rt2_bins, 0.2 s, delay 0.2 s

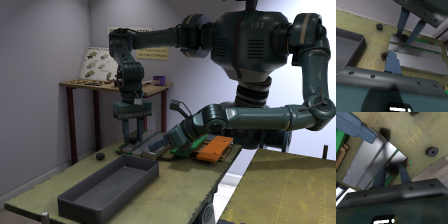R 509 -181 922, 0 0 -100, 89 -45 0, 34. L 523 -94 919, 18 -83 -52, -98 -20 -2, 0. Base. Camera 1254 423 1271, -81 -52 -26, -54 84 1

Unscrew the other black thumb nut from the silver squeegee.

0 128 128 128 129 129 214 255 128 128 128 128 128 128 255 128 128 128
